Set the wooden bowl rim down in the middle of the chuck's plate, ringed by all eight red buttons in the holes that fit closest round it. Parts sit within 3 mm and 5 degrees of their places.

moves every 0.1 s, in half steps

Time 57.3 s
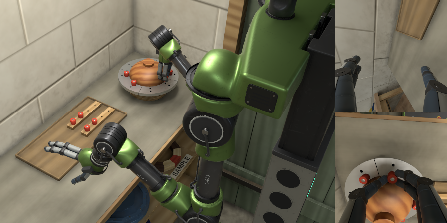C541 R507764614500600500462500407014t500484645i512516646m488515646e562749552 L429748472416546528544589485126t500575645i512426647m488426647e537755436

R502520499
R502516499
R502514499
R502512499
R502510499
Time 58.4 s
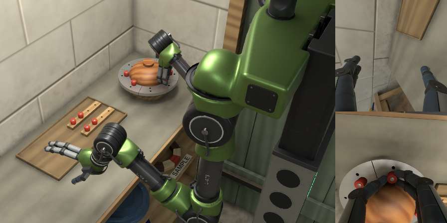C541 R507768614500600500462500407015t500484645i512516646m488515646e563750551 L429748472416546528544589485126t500575645i512426647m488426647e537755436

Rt500498500i500502500m500502500
Rt500497500i500504500m500504500
Rt500496500i500505500m500505500
Rt500495500m500505500
Rt500496500m500504500
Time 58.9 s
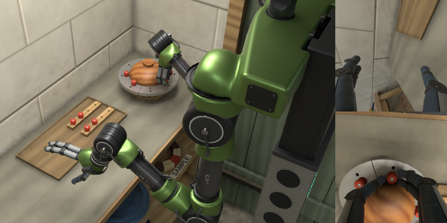C541 R507768614500600500462500407026t500478646i512522647m488520646e563750551 L429748472416546528544589485126t500575645i512426647m488426647e537755436

hold
hold
R500496500
R500480500
R499460498
R491432489500498500500
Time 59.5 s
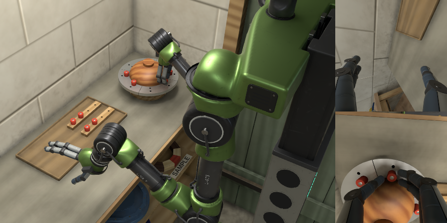C541 R507766614500600500462500407028t500477646i512522647m488522646e562749552 L429748472416546528544589485126t500575645i512426647m488426647e537755436

R476418478500496500500
R445436452500492500500
R417468430500488500500
R400500415499486498500
R393514409498486501500
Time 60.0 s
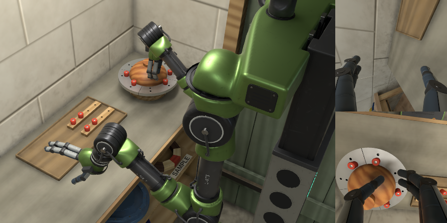C541 R495756604500600501468501405028t500477646i512522647m488522646e553746552 L429748472416546528544589485126t500575645i512426647m488426647e537755436

R391522409498486501500
R391524409498484501500
R391524409500484500500
R393524409500484500500
R393524409499484503500
